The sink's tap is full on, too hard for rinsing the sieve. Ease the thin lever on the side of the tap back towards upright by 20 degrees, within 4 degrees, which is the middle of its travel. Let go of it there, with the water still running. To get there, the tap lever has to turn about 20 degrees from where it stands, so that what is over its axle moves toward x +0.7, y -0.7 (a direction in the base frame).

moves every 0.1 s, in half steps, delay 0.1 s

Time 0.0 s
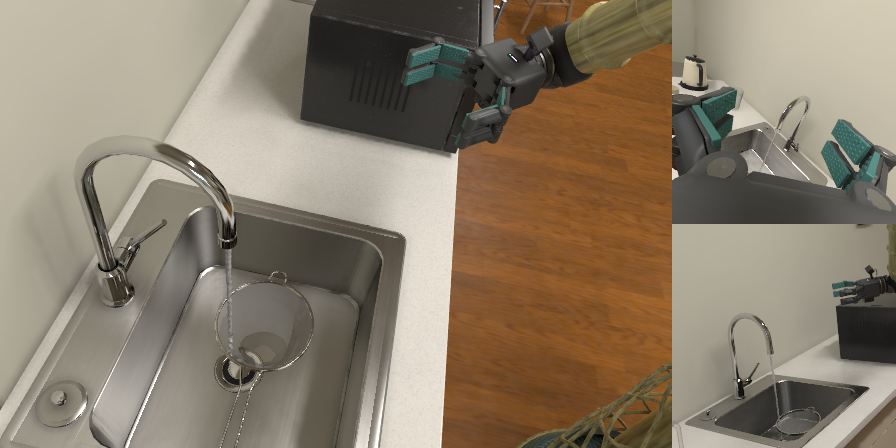C548 R547598394413508451451494587112e625504347

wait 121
R490508501504500498496
R476520502509500493484
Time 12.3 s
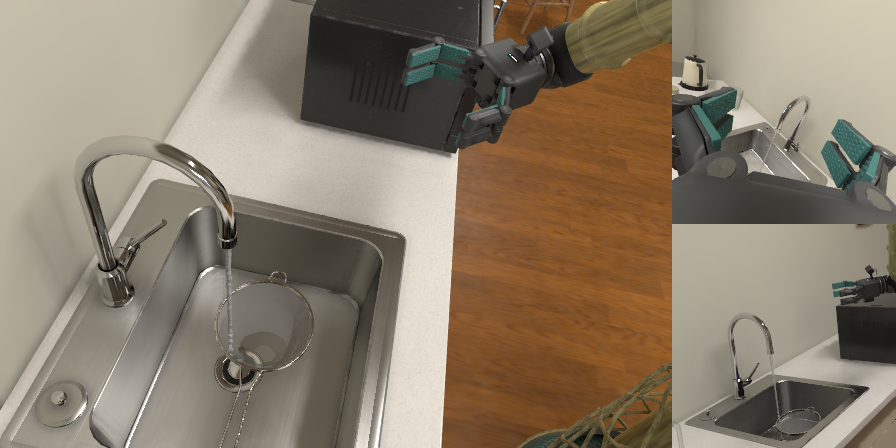C548 R547599394413508451451494587112e624505346

R450540505519498488500
R429556509526496483483
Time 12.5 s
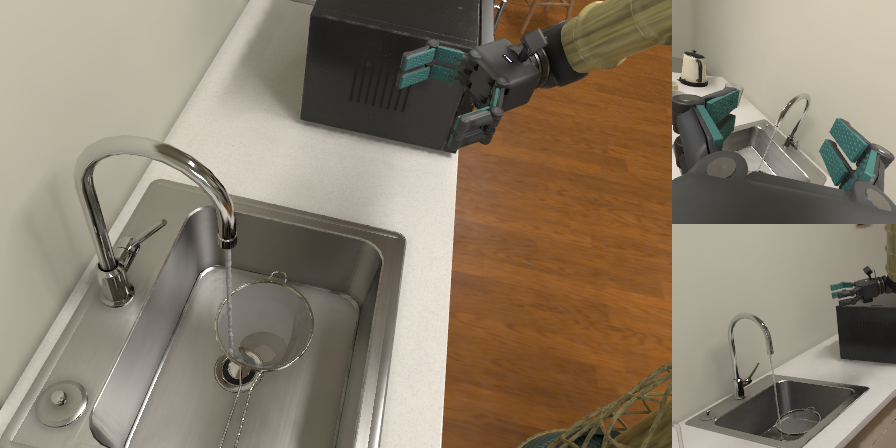C548 R544602394414513451450491586097e620508343

R419564510528494483500
R419566510530494483486
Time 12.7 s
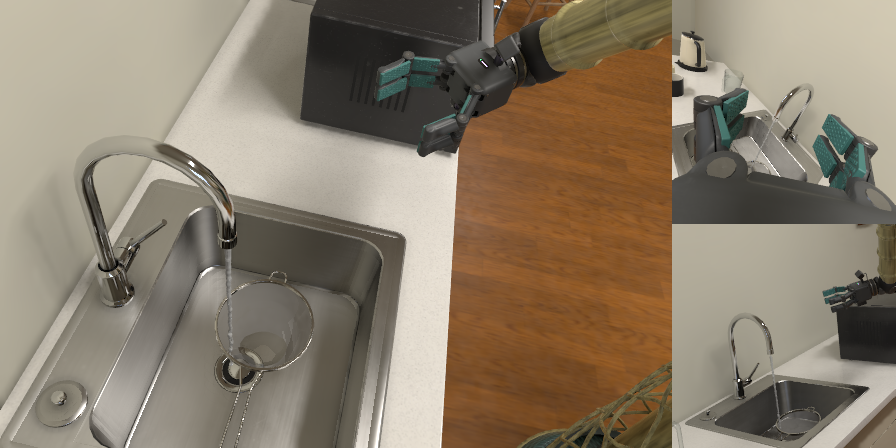C548 R535608396416524451447486584085e612514340

R421566512531494485500
R421564510529492489486
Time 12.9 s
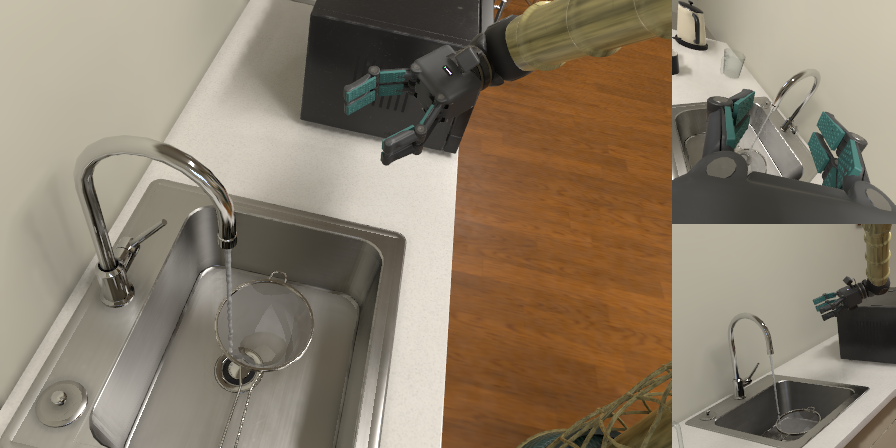C548 R526616397419534452444480580073e604521337

R419566510529492491500
R419566512529492493486e440566486
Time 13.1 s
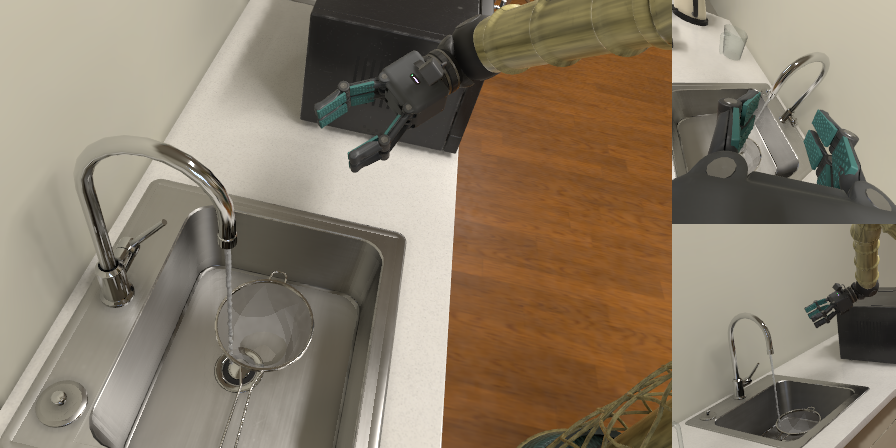C548 R517623398422542453440474576061e597529334

R421564512528492497500
R421564512526490499494
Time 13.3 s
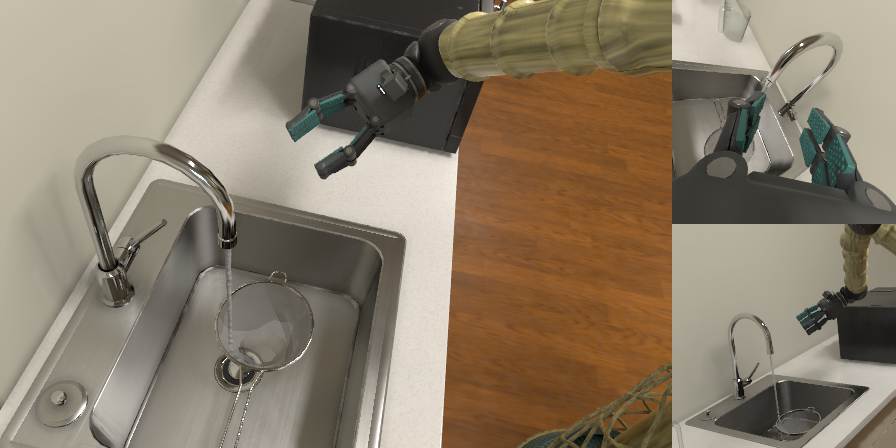C548 R508630400425549455437467570049e590536334

R421564510526490501500
R419564510528490503500
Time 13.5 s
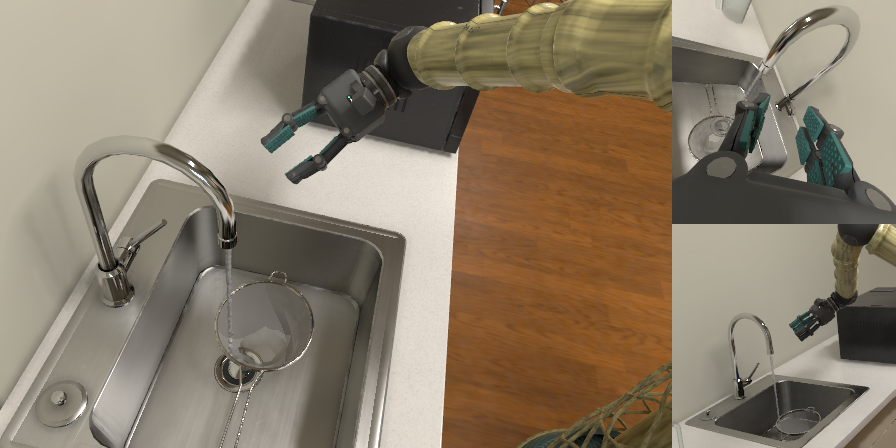C548 R500638401427553457434461564045e584544333

R419564510529490507500
R421560510527490509500
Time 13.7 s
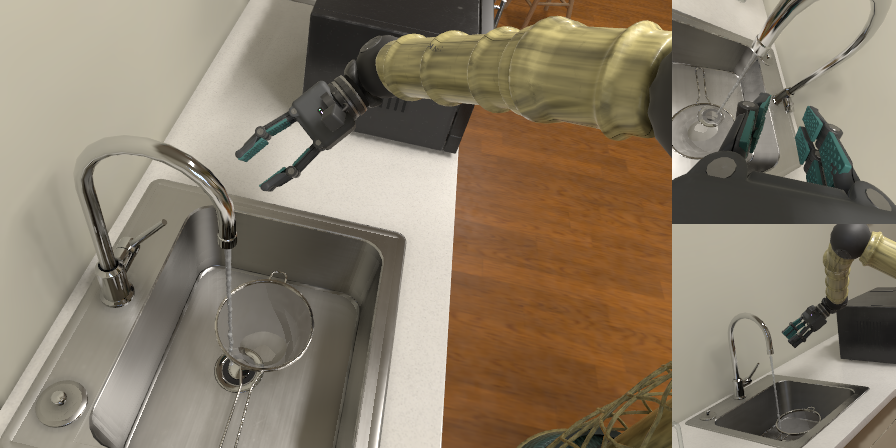C548 R490645402428557460432454556045e578553333

R433552509521492510500
R448540507517494508500
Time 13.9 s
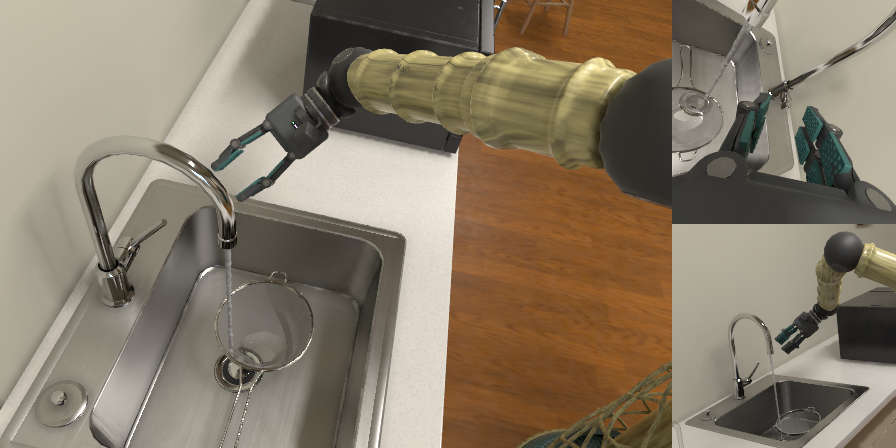C548 R482652403428558462431447549045e574561333

R466524505513496507500
R482512502507498505500
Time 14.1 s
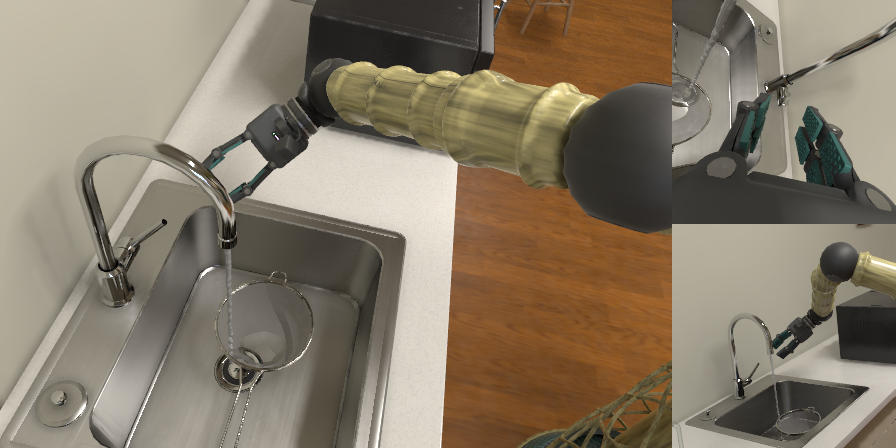C548 R477656404428559464431442544045e572565333

R494504501502500504500
hold
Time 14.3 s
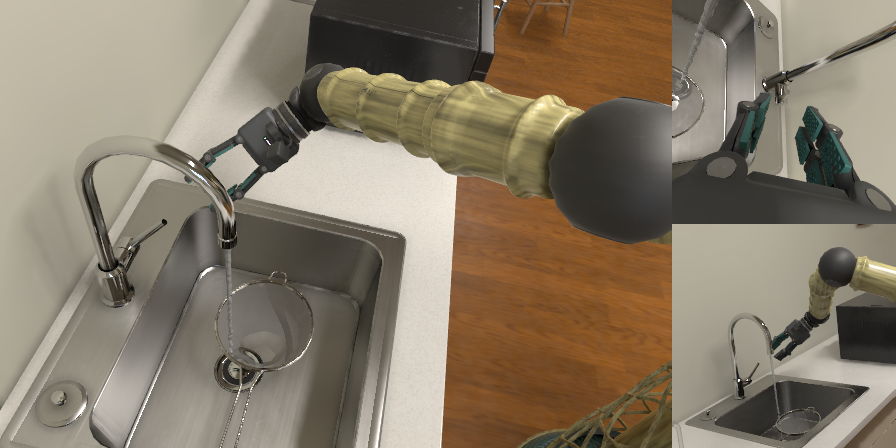C548 R475657404427558464432440543045e571567333

hold
hold
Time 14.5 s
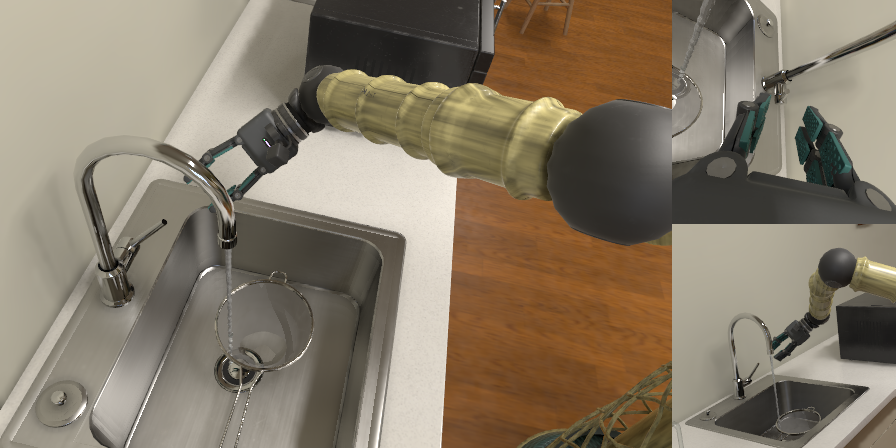C548 R475657405427558465432440543045e571567333

hold
hold
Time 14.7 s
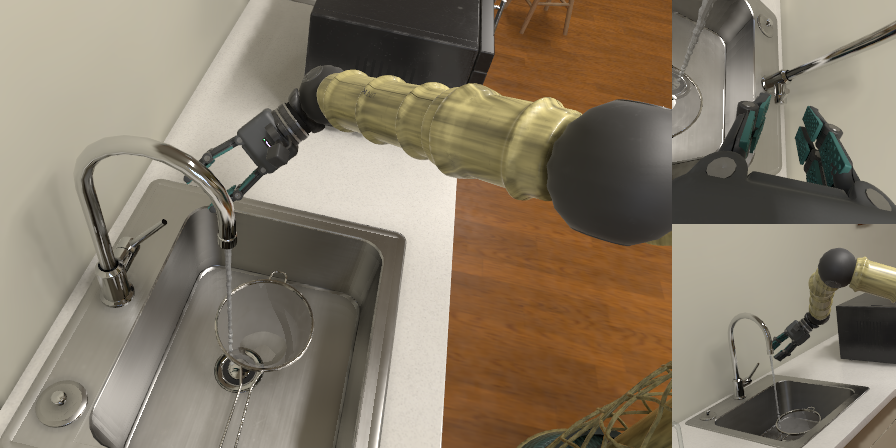C548 R475657404427558465432440543045e571567333

R502496498
hold
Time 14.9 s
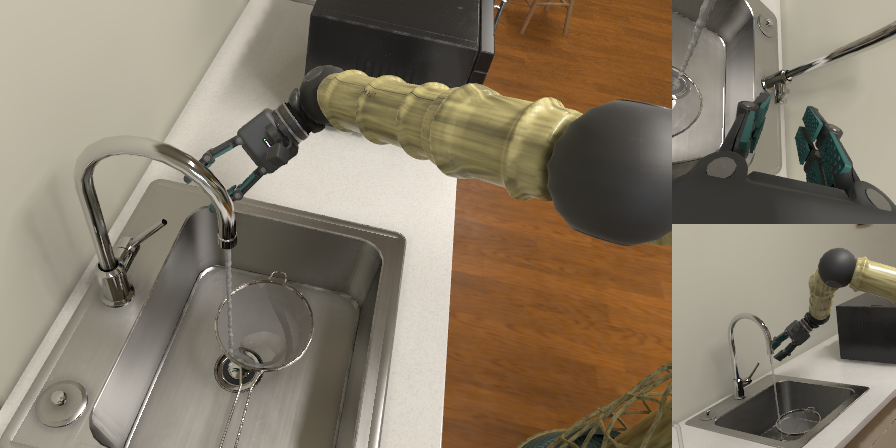C548 R475657404427558465432440543045e571566333

hold
R502498500
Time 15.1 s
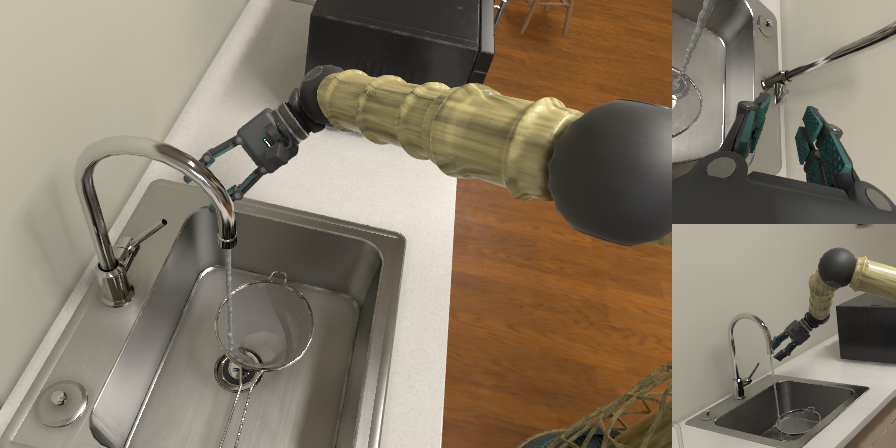C548 R475657404427558465432440543045e571566333

hold
hold
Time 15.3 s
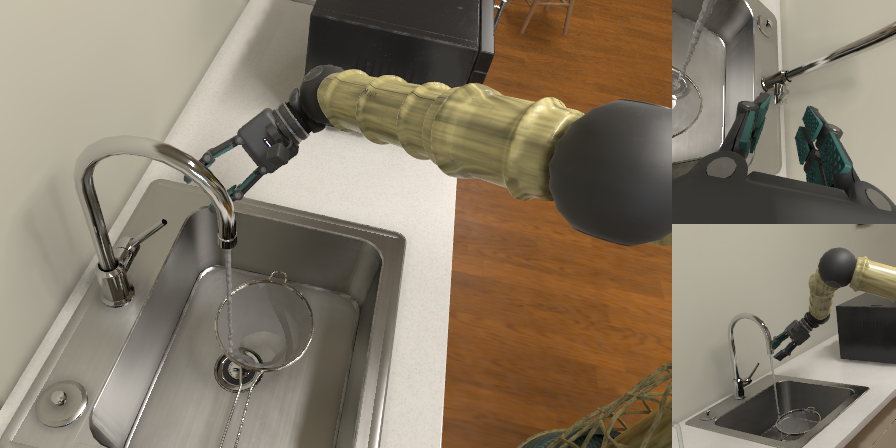C548 R475657404427558465432440543045e571566333

hold
hold
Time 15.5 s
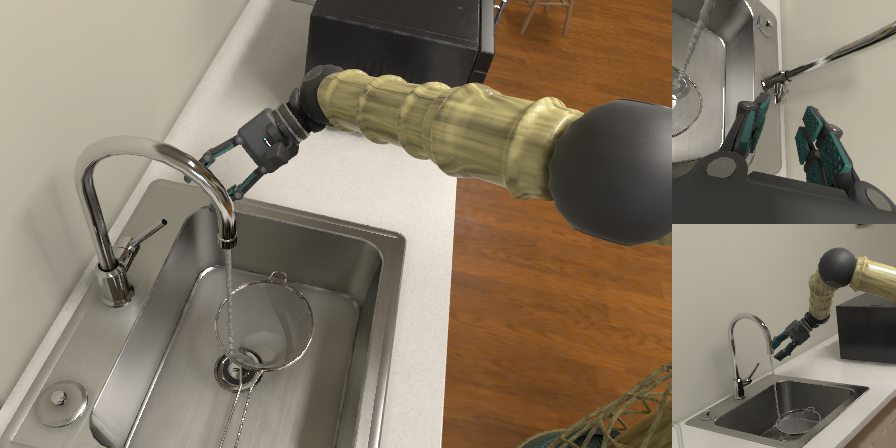C548 R475657404427558465432440543045e571566333

hold
hold
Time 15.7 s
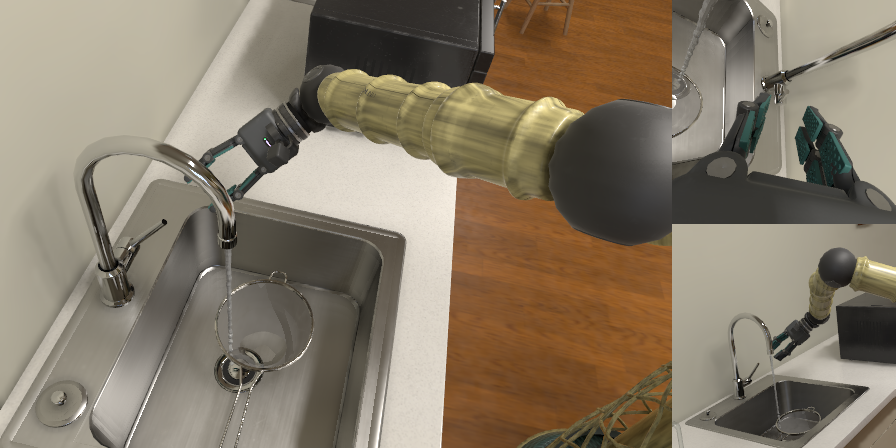C548 R475657404427558465432440543045e571566333

hold
hold
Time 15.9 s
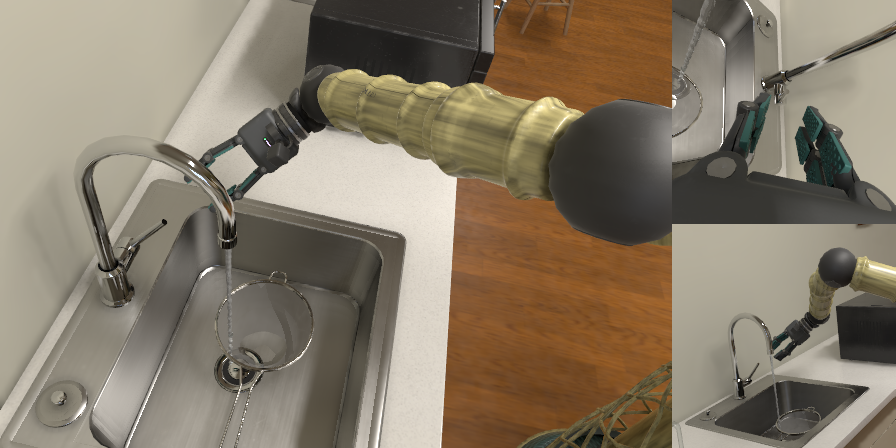C548 R475657404427558465432440543045e571566333

hold
hold
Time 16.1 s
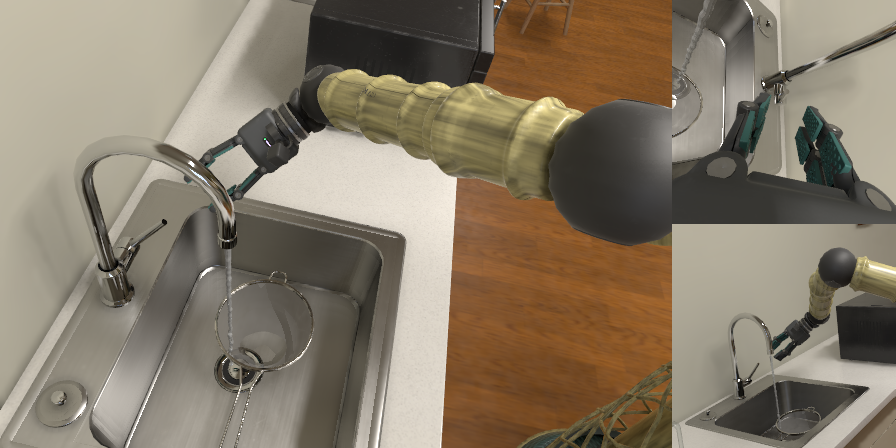C548 R475657404427558465432440543045e571566333

R500500498
R491506495
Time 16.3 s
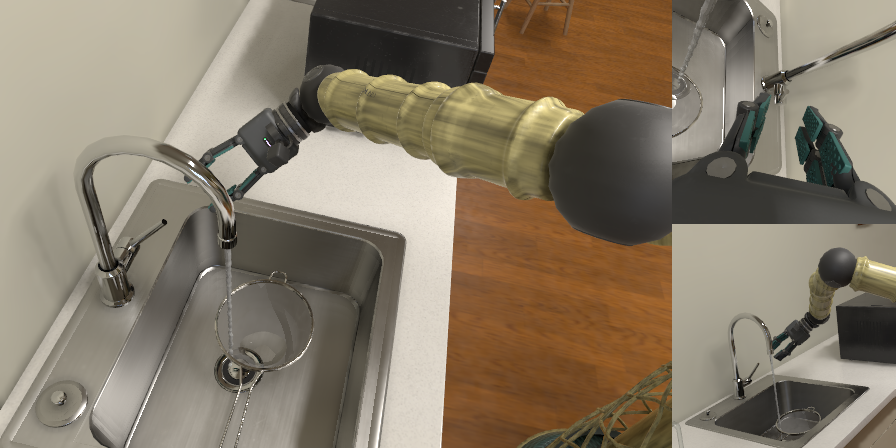C548 R475657404427558465432440543045e571566333

R479516490
R464530484
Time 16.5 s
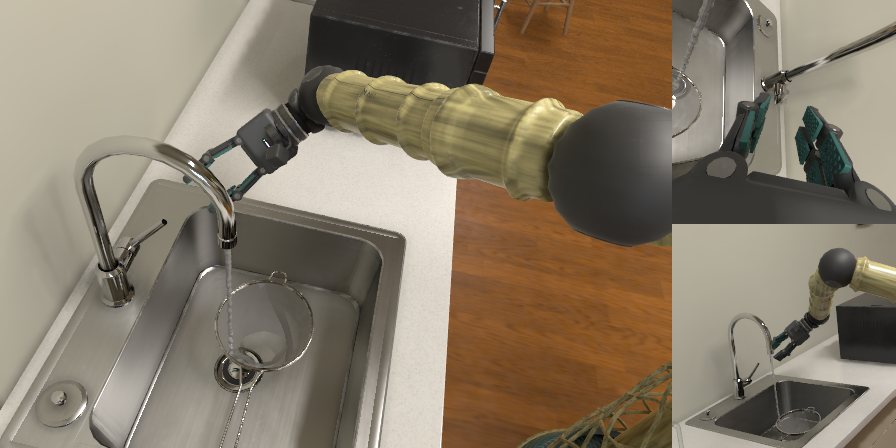C548 R473659403427558465432440543045e571568333

R456538478502498500500e486530505
R453542477
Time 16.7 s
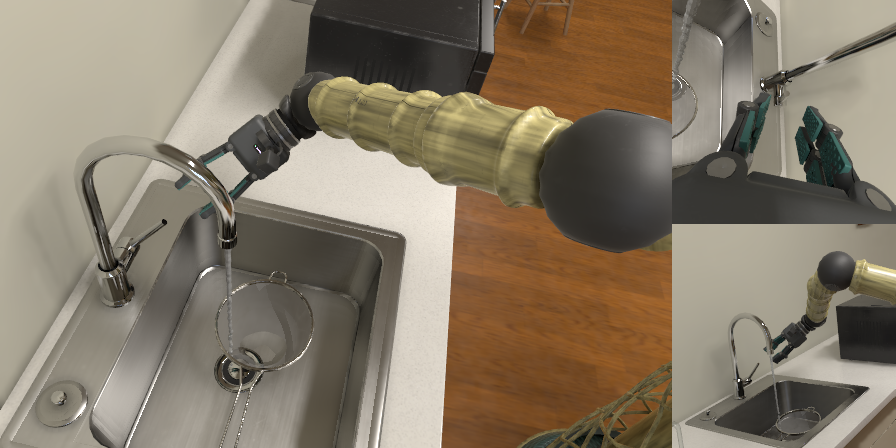C548 R469662402427558464432440542045e569572334

R453538477
R462532480
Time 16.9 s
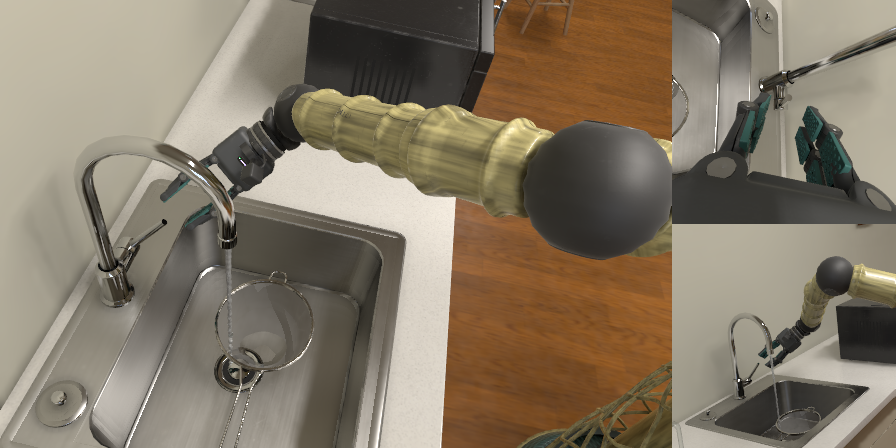C548 R464666399427558464431440541045e567576334

R470524485
R481516490
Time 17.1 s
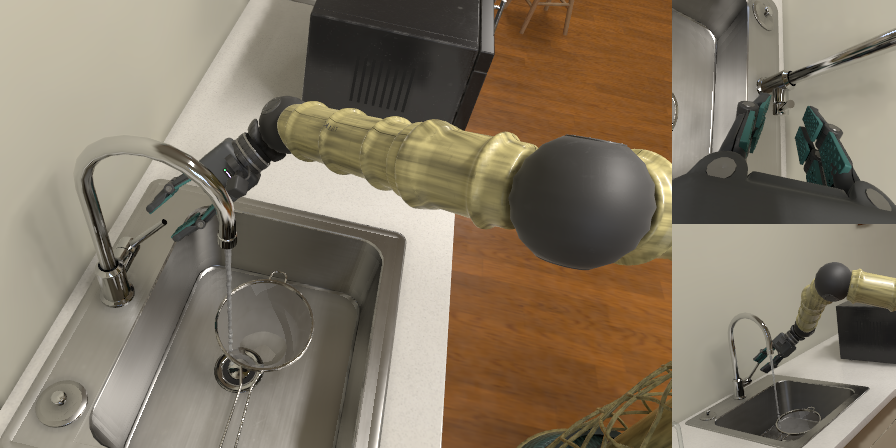C548 R460670397427559464431440541045e566579334

R489510493
hold
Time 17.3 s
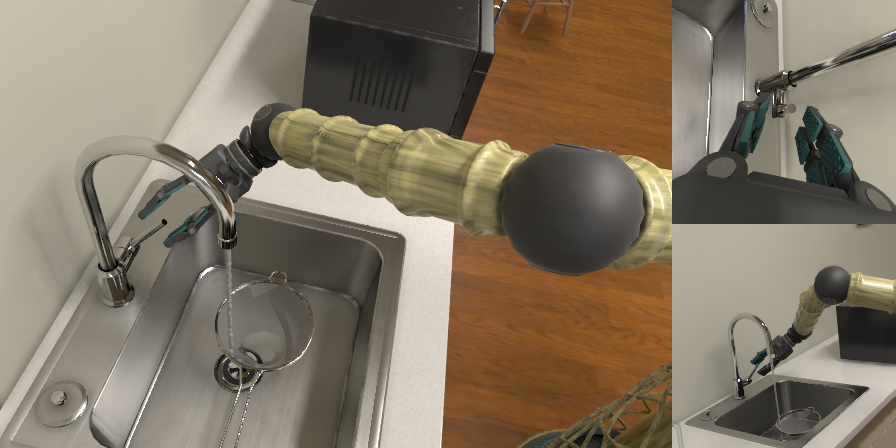C548 R458672397427558464432440542045e566580334

hold
R502498500500500500460
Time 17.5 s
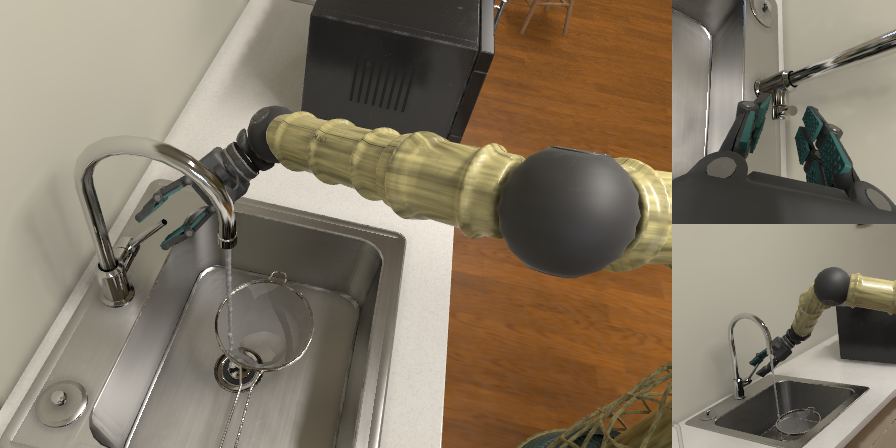C548 R457672396427558464432440542045e566580334

R502498500500500500460
R502498500500500500460
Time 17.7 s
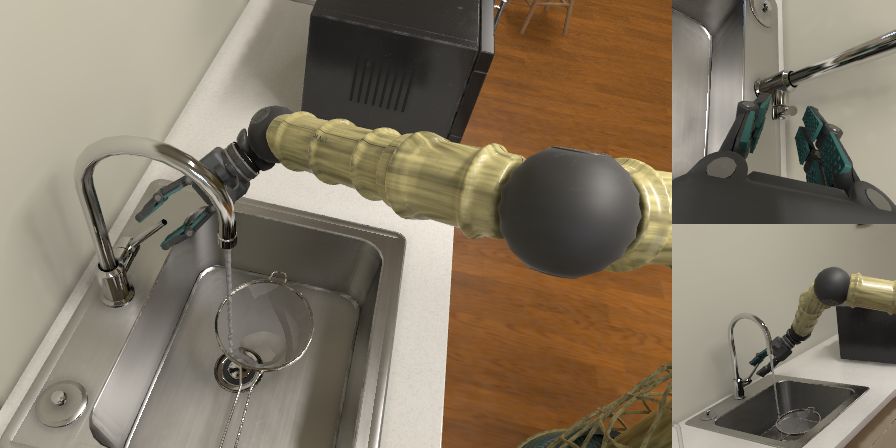C548 R457672396427558464432440542035e566580334

R502498498500500500476
R504500498500500500500
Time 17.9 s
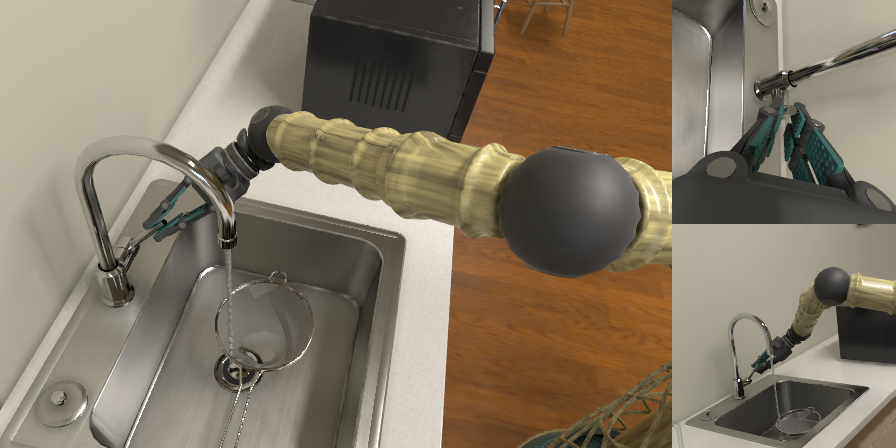C548 R457672396427558464432440542011e566580334

hold
hold
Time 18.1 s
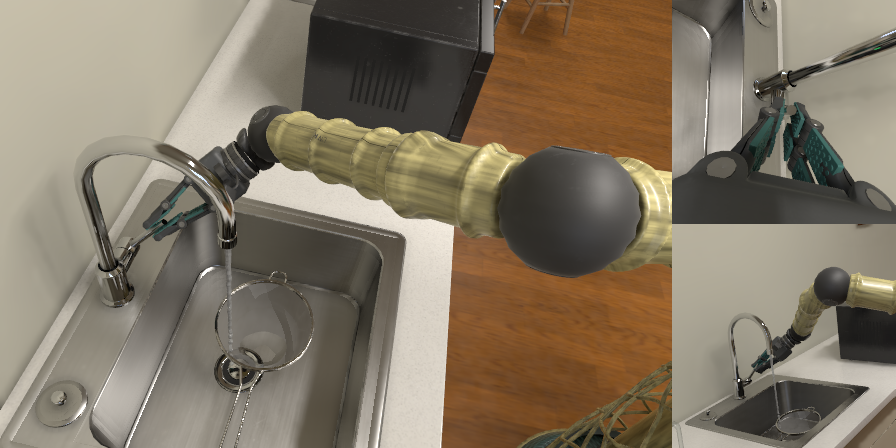C548 R457672396427558464432440542011e566580334

hold
hold
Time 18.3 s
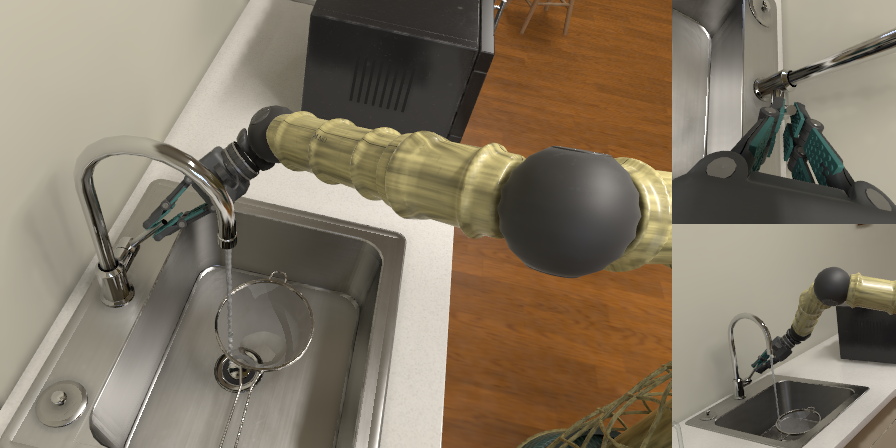C548 R457672396427558465432440542011e566580334

R500496500500500496500
R496494500499500490500
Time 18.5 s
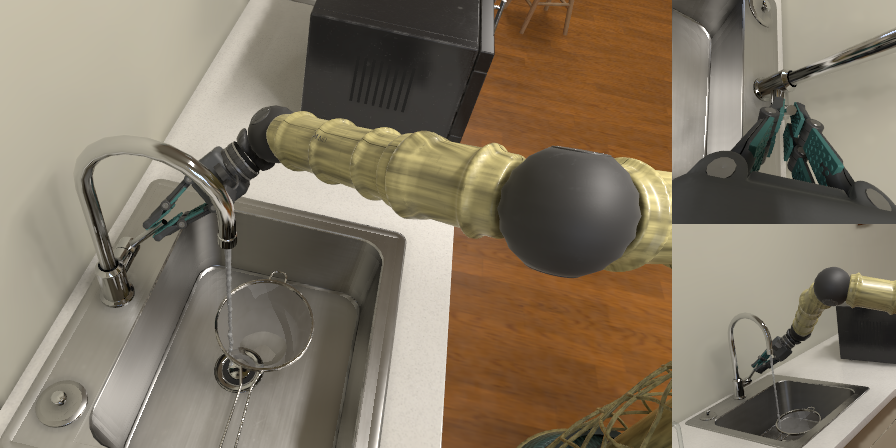C548 R457672396427558464432440542011e566580334

R490490501496500482500
R484486502496500478500
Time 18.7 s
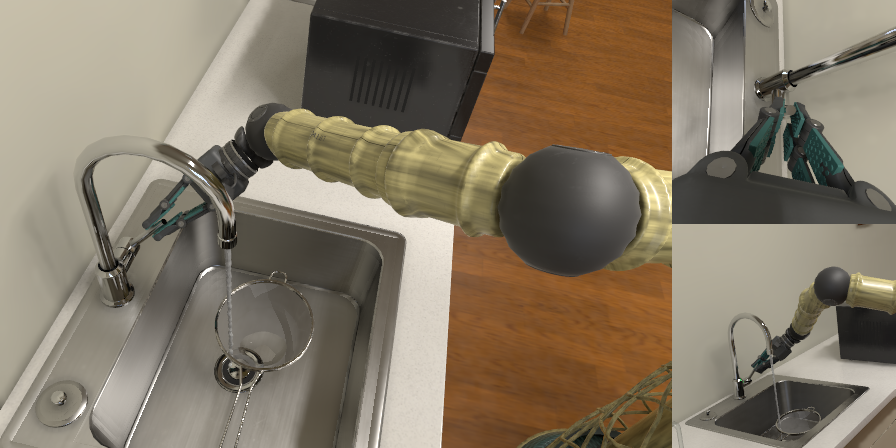C548 R457671397430562464429444542011e566580336

R482486502496500476500
R482486502495500474500
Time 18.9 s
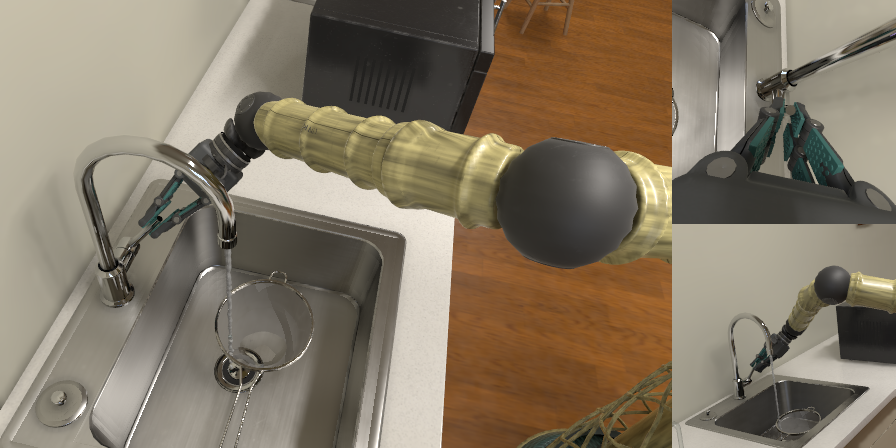C548 R455670397437568463423452543011e565580338

R484488504496500476500
R484490504496502480500
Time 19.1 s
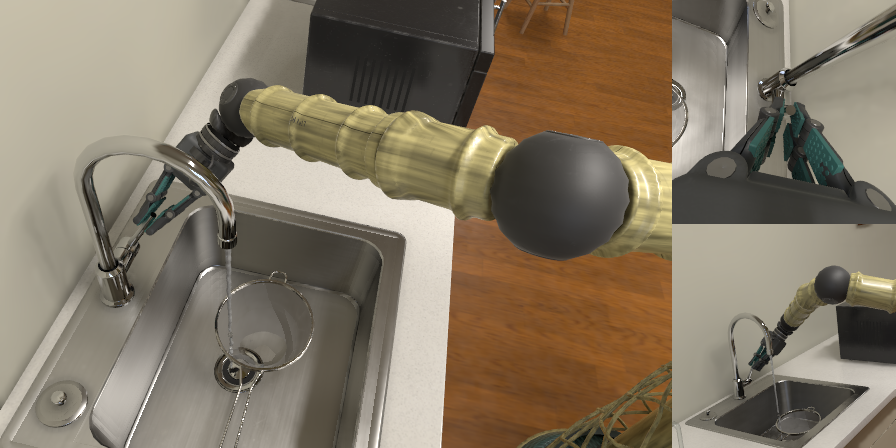C548 R453669397446574461418463543011e564581341

R488492501497502486500
R492496501497500492500
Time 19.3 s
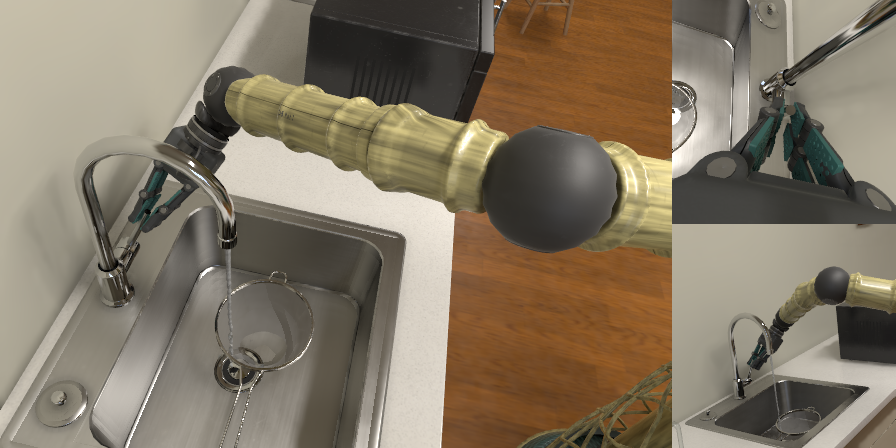C548 R452668398449577461416467544011e563582343

hold
hold
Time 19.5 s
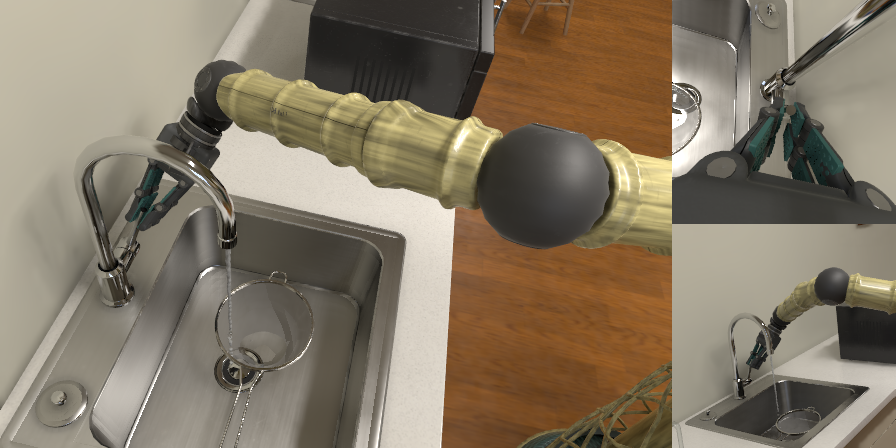C548 R451668398452578460415470544011e563582344

hold
hold
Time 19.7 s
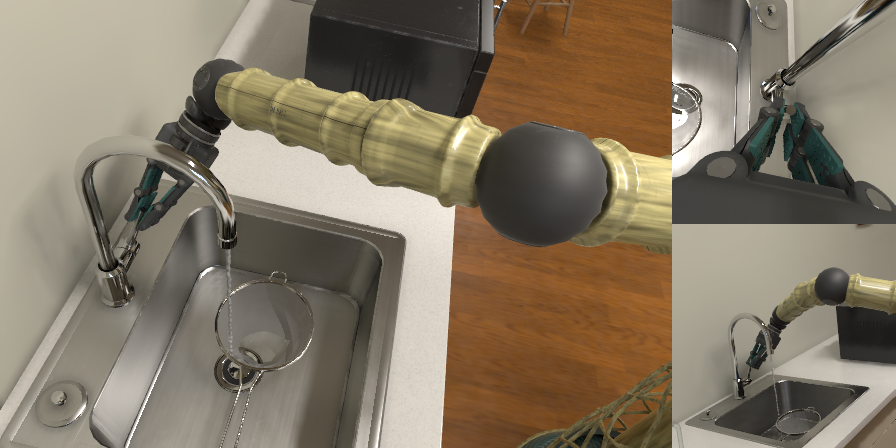C548 R451668398452578460415470544011e563582344

hold
hold
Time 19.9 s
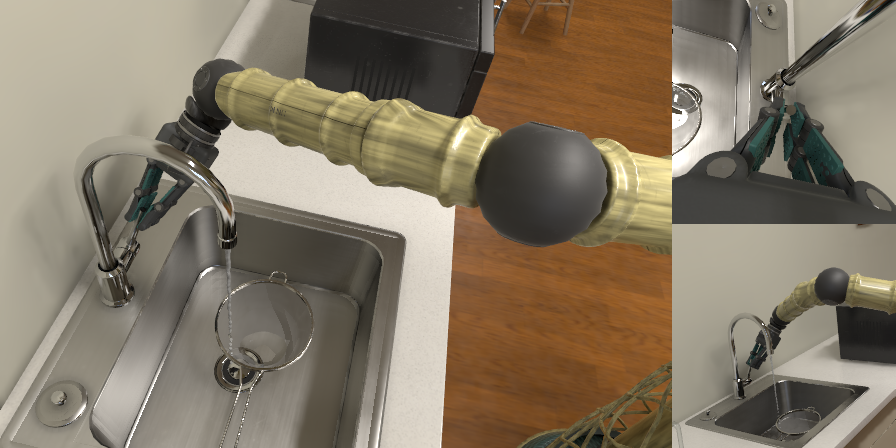C548 R451668398452578460415470544011e563582344

hold
hold
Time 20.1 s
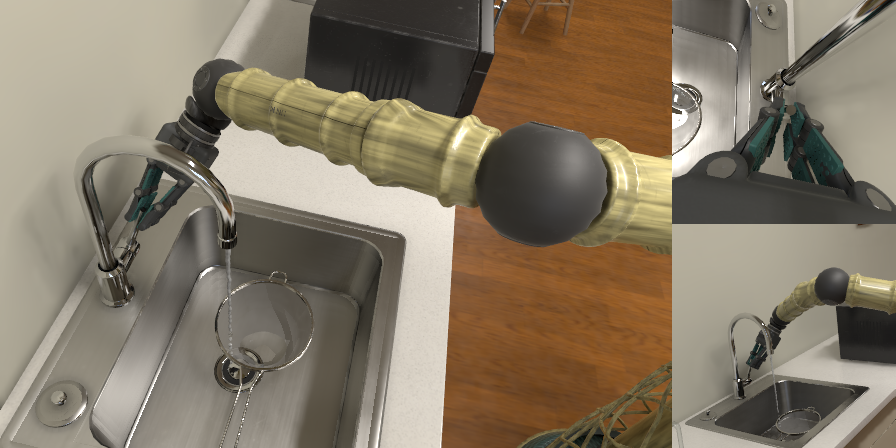C548 R451668398452578460415470544011e563582344

hold
hold
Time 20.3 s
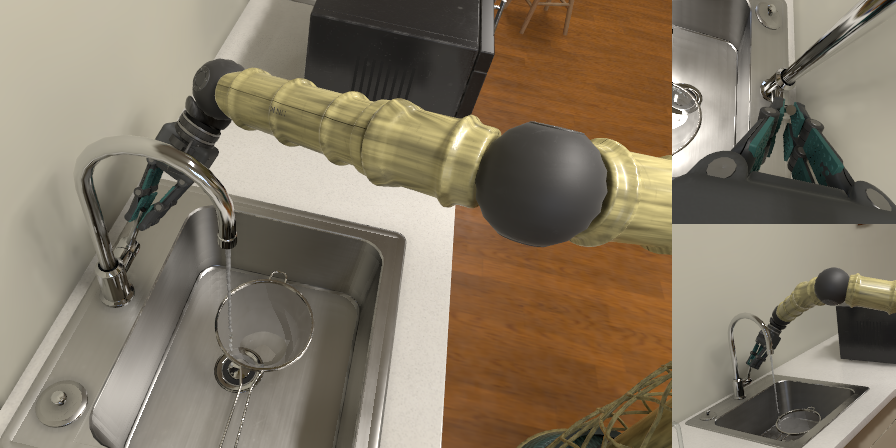C548 R451668398452578460415470544011e563582344

hold
hold
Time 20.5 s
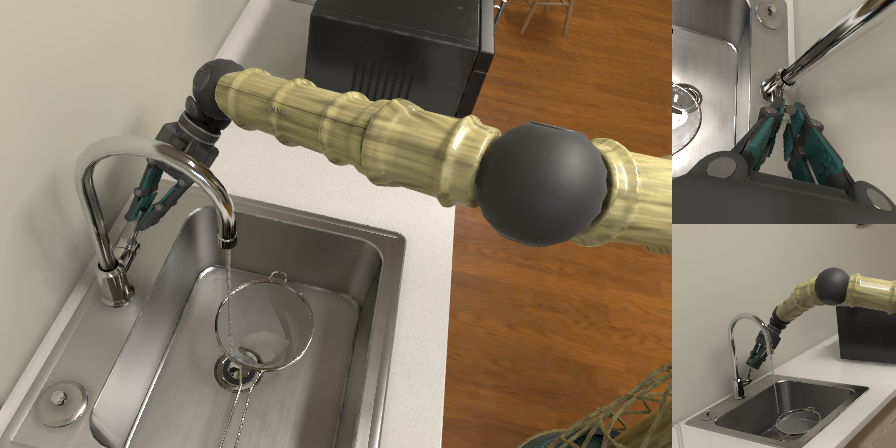C548 R451668398452578460415470544011e563582344

hold
hold
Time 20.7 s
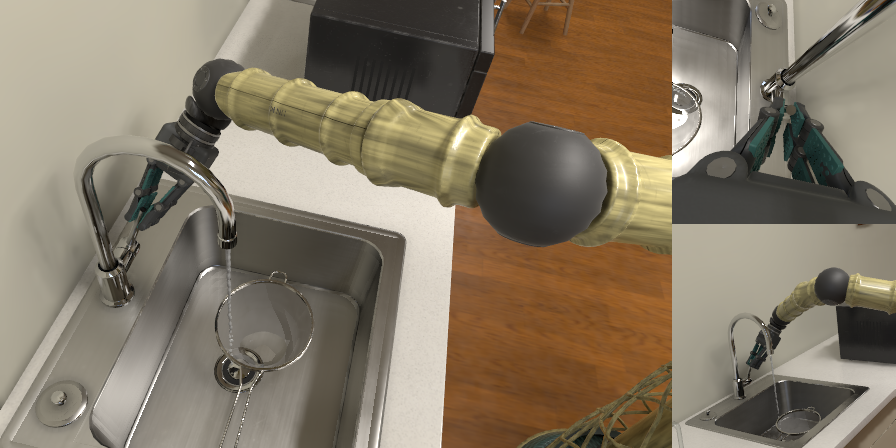C548 R451668398452578460415470544011e563582344

hold
hold
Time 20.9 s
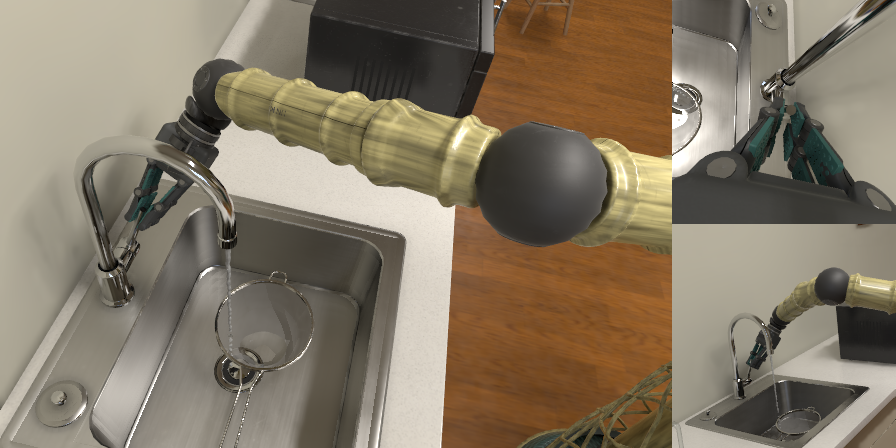C548 R451668398452578460415470544011e563582344

hold
hold
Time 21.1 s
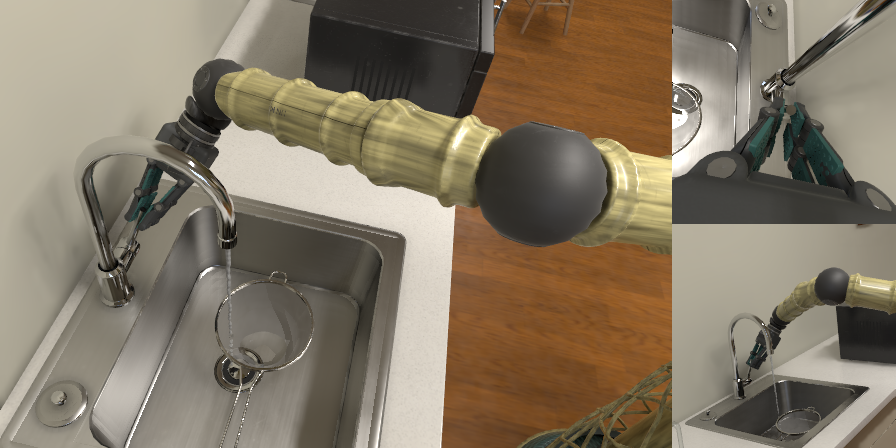C548 R451668398452578460415470544011e563582344

hold
hold
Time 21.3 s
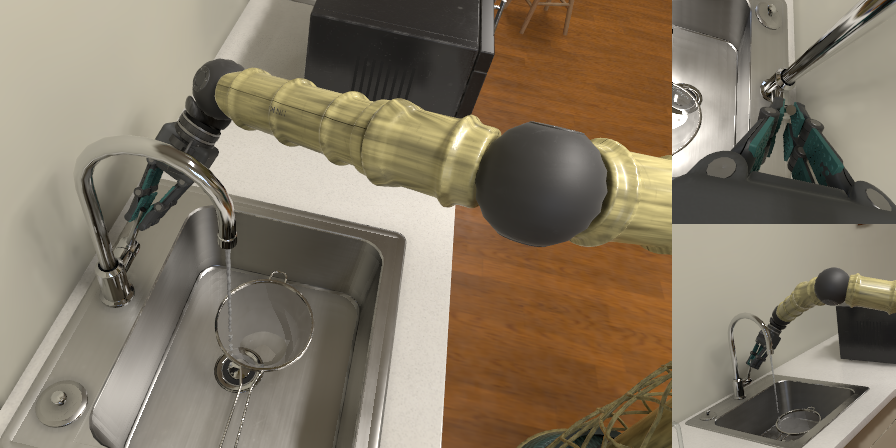C548 R451668398452578460415470544011e563582344

hold
R502498500500500500500
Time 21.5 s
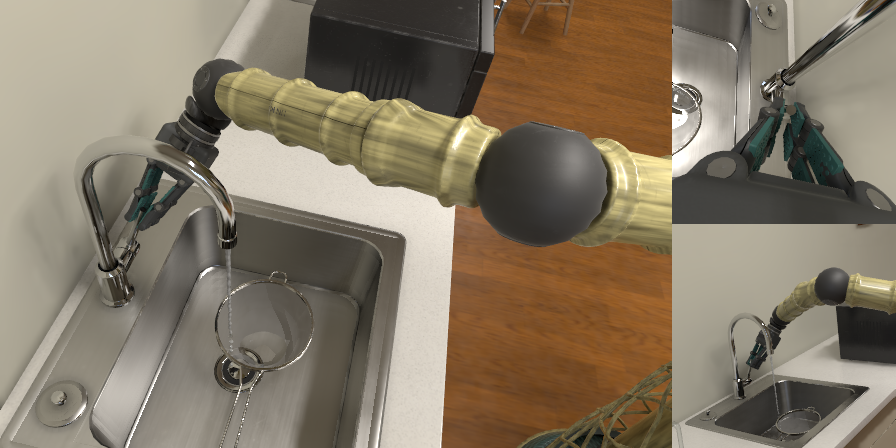C548 R451668398452578460415470544011e563582344

hold
hold
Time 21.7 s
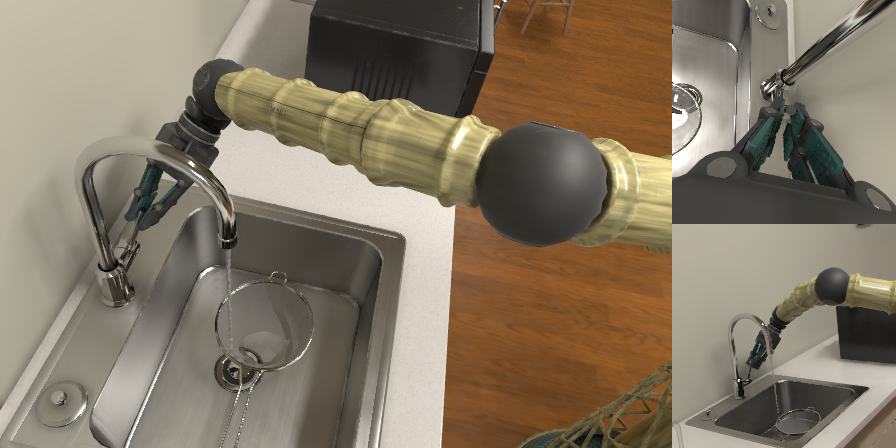C548 R451668398452578460415470544011e563582344

hold
R500498500500500500529
